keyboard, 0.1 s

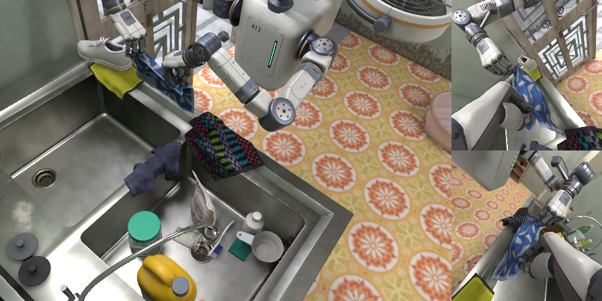R -199 784 960, 0 100 -1, 79 0 -62, 0, tips 14 41 124, 19 55 126, 4 53 126, -13 47 122, -28 49 109. L -52 791 850, -1 100 0, 79 1 -62, 0, tips 15 -36 125, 21 -51 126, 4 -51 125, -12 -47 122, -28 -49 109. Camera 1232, 10 80 59, 99 -12 0

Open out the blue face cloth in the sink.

-
